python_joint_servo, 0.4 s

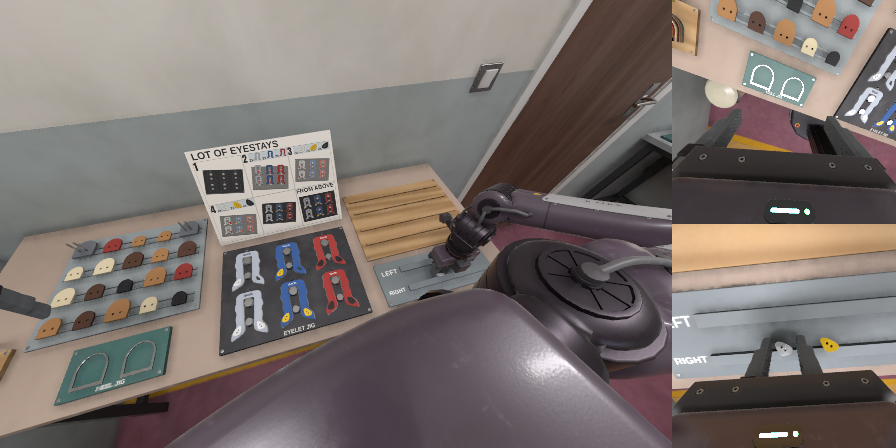R joints 82 116 -114 124 -62 -14 -70, 205 -457 19, 0 0 -100, -28 -96 0, 32. L joints -22 131 22 107 -71 34 129, 446 360 274, 0 0 -100, 0 -100 0, 110. Torso joints 798. Base. Head -31 53. Camera 117 -40 633, 52 -32 -80, -52 -85 0
right.servo_j([1.437, 2.022, -1.994, 2.156, -1.077, -0.236, -1.225])
right.gripper.move(0.032)
left.servo_j([-0.388, 2.293, 0.376, 1.870, -1.236, 0.590, 2.253])
left.gripper.move(0.110)
torso.move(0.798)
base.move(0.000, 0.000, 0.000)
head.move(-0.548, 0.920)

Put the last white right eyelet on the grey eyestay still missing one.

right.servo_j([1.431, 2.012, -2.012, 2.146, -1.052, -0.242, -1.230])
